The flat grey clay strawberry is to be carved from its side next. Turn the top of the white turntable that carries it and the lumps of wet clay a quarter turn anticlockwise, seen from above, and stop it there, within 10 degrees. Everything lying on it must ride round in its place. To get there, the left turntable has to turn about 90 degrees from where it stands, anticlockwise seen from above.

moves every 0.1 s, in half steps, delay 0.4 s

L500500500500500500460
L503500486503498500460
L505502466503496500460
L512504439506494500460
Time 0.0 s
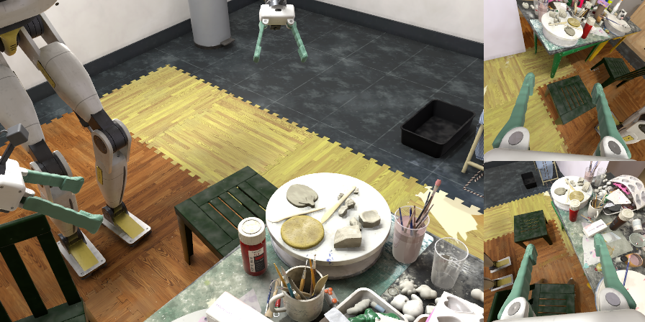C538 R418647403567568530549490413124e301559400 L513666561500558419401487490124e466569660

L517506414510492498460
L521504398513490498460
L520504394513488498460
L520504394513488498460
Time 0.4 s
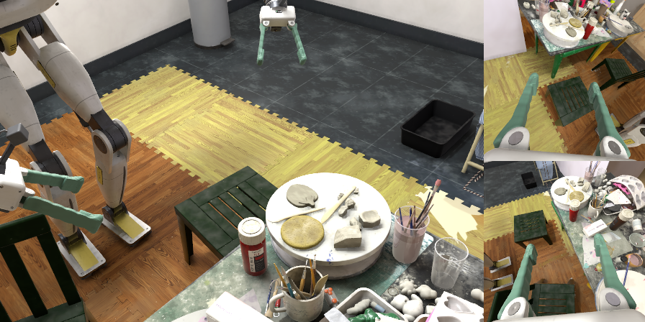C538 R418647403567568530549490413124e301559400 L514666557502559420402487488102e466571659

L520506394513488498460
L520506394513488498462
L520506394513488498500
L520504394513488498500
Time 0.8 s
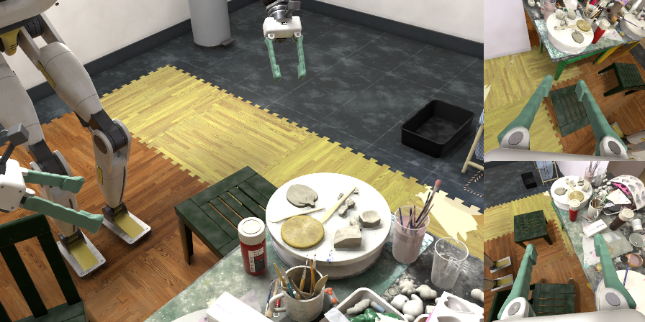C538 R418647403567568530549490413124e301559400 L519668535508566425403489480045e469581648

L520504394513488498500
L520504394514488497500
L520504394514488497500
L519504395511488497500e503512377
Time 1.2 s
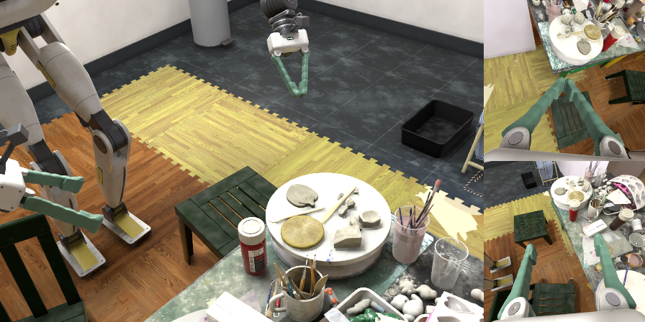C538 R418647403567568530549490413124e301559400 L523669511515572432405492471000e474591629

L520504397511488497500e498504373
L517504411510488498500
L513502432508490500500
L507502462
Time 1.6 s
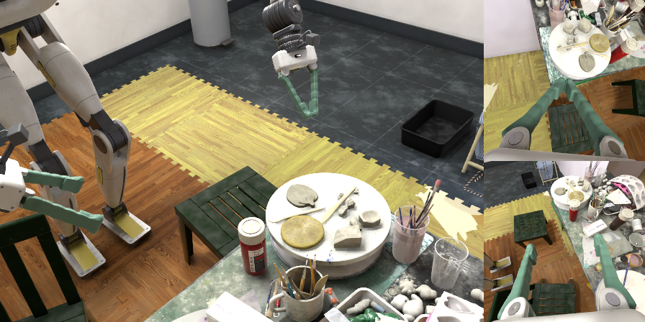C538 R418647403567568530549490413124e301559400 L528670488521578441407496463000e477596604

L503500486503498497500
hold
hold
hold
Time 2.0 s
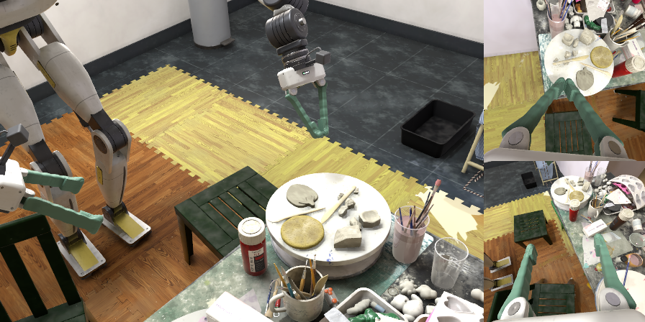C538 R418647403567568530549490413124e301559400 L531671471525581447410499456000e477595580

L500502500
R500502500 L500504500
R499514501e497522503 L499516501e511500503
R499532501e494548503 L499532501e521506504
R499548501501500501500e494564503 L500546503e523516503
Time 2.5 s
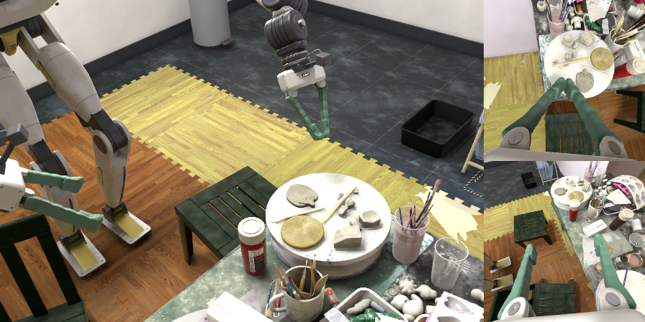C538 R418647403567568530549490413124e301559400 L531671470526581448410500456000e477595577

R500550500e497564503 L500548500e520520500
R501544499e497560503 L503546500e517520500
R501534499e493554501 L501534499e517520500
R501518499499500499500e490544499 L501516499e518516504
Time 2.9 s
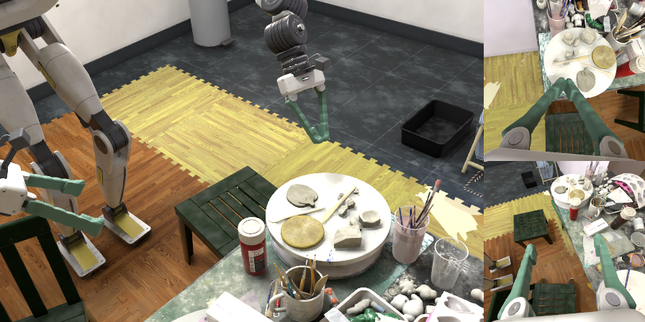C538 R418651403567568530549490413124e300564401 L531675471526582448410501455000e479595578

R500504500e492524500 L501502499e514502503
hold
hold
hold
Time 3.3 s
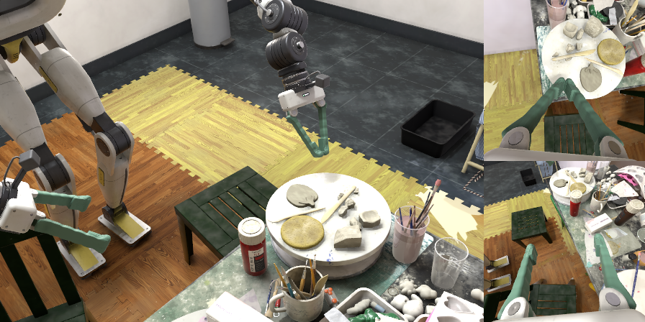C538 R418660403567568531549491413124e300577401 L531684470526581448410500455000e483600578

hold
L503516491
L507532482
L505544477
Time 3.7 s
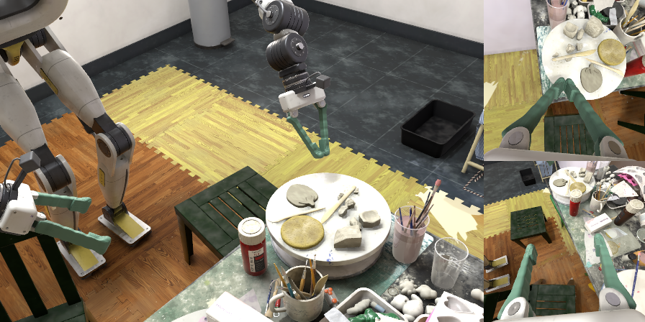C538 R418661403567568530549490413124e299580401 L531684470526581448410500455000e484600578

L507548482
L503542489500500500500
R500500500 L501530496
L501522499
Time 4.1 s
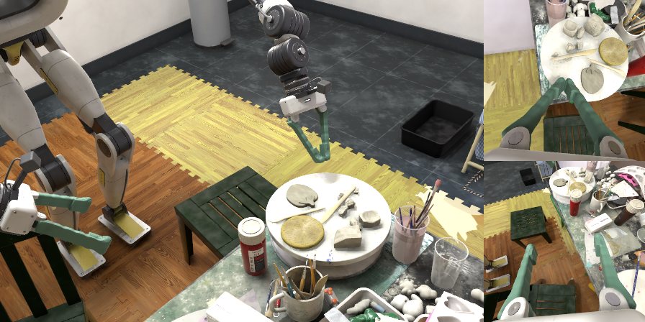C538 R418661403567568530549490413124e299580401 L532688468526581448410500456000e483601575

L500518500
L489514500500498500500
L479514499501496501500
L465514499501494501500
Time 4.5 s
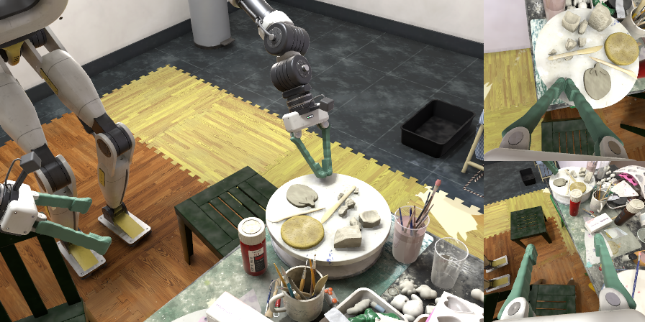C538 R418661403567568530549490413124e299580401 L533697466525582448410500456000e479603567

L453514496501494501500
L445514491503492503500
L440514487503490503500
L439514480501492501500
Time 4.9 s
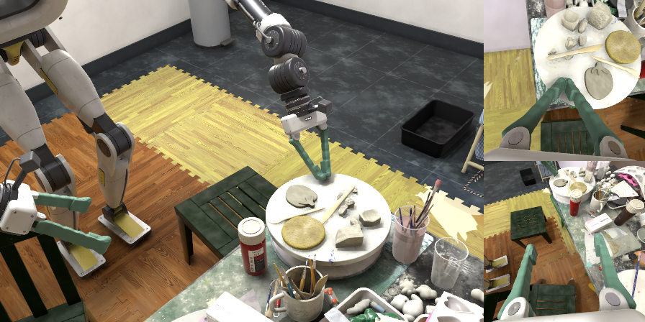C538 R418661403567568530549490413124e299580401 L531697466527581449411500454000e479604567

L442514474501492501500
L446514467501492501500
L450514462501492501500
L456514457500492500500
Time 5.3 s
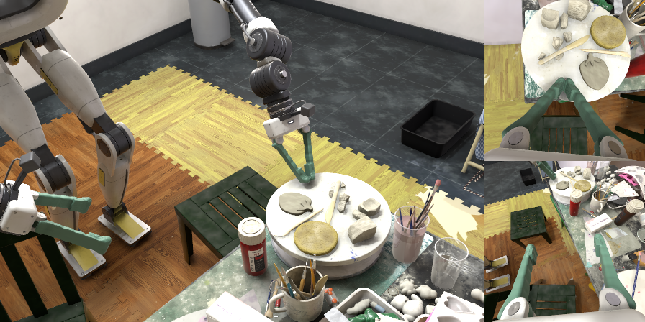C538 R418661403567568530549490413124e299580401 L521697463529582451414500449000e477607570

L463514452500492500500
L470514451500492500500
L477514452500492500500
L484514459500492500500
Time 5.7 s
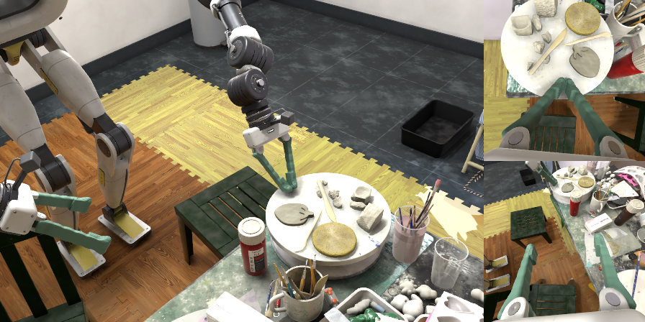C538 R418661403567568530549490413124e299580401 L510697456532582453418500443000e473610566

L490514465500492500500
L493514476500494500500
L496514487
L497514497
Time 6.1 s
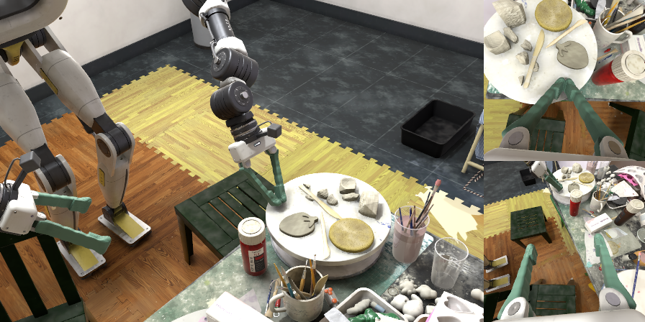C538 R418661403567568530549490413124e299580401 L503697445536581454421500438000e467611554

hold
L497514503
hold
L497512503
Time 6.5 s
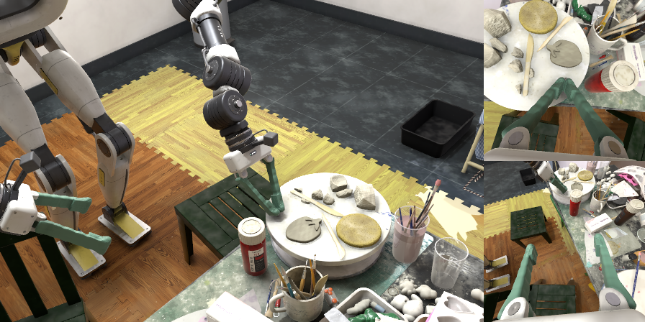C538 R418661403567568530549490413124e299580401 L502697438538581455424500435000e462609547

L497500503
L496482504
L493454510
L489430520499502499540e530506549
L479426536497506497540
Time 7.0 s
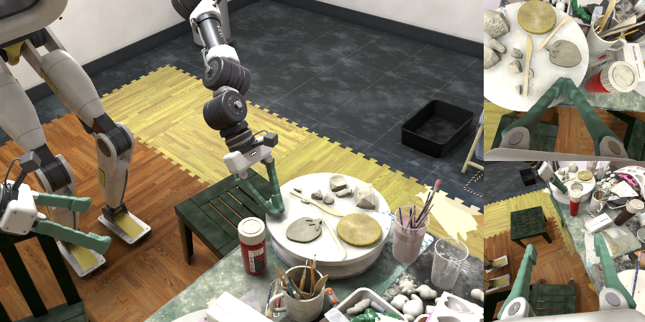C538 R418661403567568530549490413124e299580401 L502697438538581455424500435000e462609547

L472432548497510497540
L463438561496512499540
L454444573496514499540
L456460571496514496540
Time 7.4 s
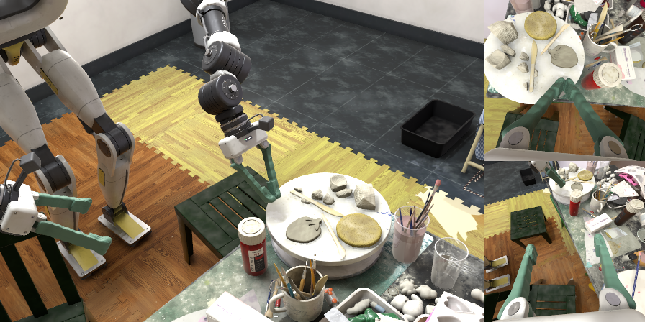C538 R418661403567568530549490413124e299580401 L500686441538581454423500436003e467610553

L464474560497512497540
L475490537499508499540
L492496514500504500540
L499502501501502501531
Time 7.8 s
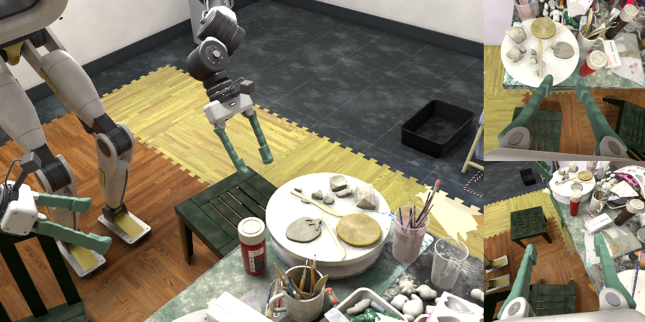C538 R418661403567568530549490413124e299580401 L491673455535578448418499443057e473612572

hold
hold
hold
L499500501
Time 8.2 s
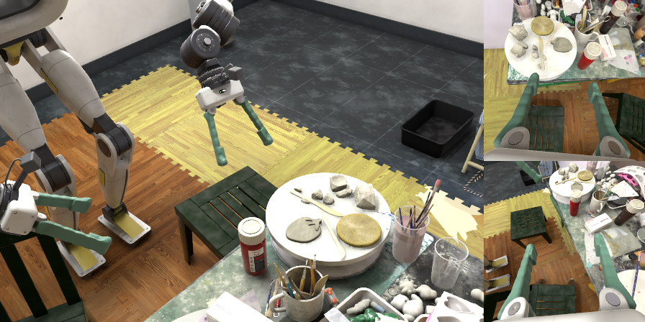C538 R418661403567568530549490413124e299580401 L487671462534577446415500447115e475613582

hold
L500500500
hold
hold
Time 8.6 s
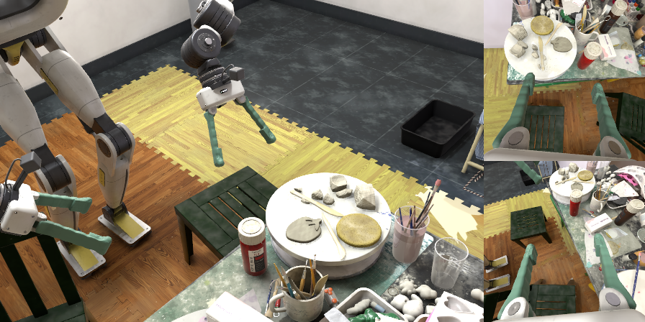C538 R418661403567568530549490413124e299580401 L487671461533577446415500447124e475613582

hold
hold
hold
hold
